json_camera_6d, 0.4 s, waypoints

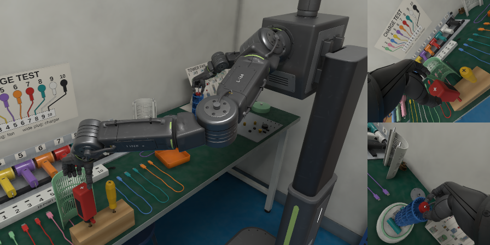R 74 -154 1456, -4 88 48, -84 -29 46, 9, tips 6 25 105, 18 54 106, 5 38 58, -9 34 52, -18 33 47. L -283 158 803, -8 91 42, 67 36 -65, 61, tips 13 -3 104, 18 -76 106, 4 -76 106, -10 -76 102, -23 -75 92. Base. Camera 1582, 2 -88 -48
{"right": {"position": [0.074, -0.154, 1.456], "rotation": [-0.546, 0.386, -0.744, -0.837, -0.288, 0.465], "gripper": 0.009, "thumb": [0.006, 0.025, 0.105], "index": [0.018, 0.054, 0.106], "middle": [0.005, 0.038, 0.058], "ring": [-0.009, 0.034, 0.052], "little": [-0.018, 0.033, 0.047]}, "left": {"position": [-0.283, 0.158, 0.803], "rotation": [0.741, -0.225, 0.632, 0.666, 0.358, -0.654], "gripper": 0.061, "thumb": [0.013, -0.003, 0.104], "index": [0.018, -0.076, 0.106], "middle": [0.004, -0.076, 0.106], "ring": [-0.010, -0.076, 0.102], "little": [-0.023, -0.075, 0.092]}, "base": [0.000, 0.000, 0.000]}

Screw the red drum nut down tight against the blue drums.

{"right": {"position": [0.075, -0.154, 1.456], "rotation": [-0.547, 0.395, -0.738, -0.837, -0.289, 0.465], "gripper": 0.010, "thumb": [0.015, 0.022, 0.104], "index": [0.012, 0.057, 0.106], "middle": [0.005, 0.038, 0.057], "ring": [-0.009, 0.034, 0.052], "little": [-0.018, 0.033, 0.047]}, "left": {"position": [-0.282, 0.158, 0.803], "rotation": [0.740, -0.217, 0.637, 0.667, 0.359, -0.652], "gripper": 0.061, "thumb": [0.013, -0.002, 0.105], "index": [0.018, -0.076, 0.106], "middle": [0.004, -0.077, 0.106], "ring": [-0.010, -0.077, 0.102], "little": [-0.023, -0.077, 0.091]}, "base": [0.000, 0.000, -0.001]}
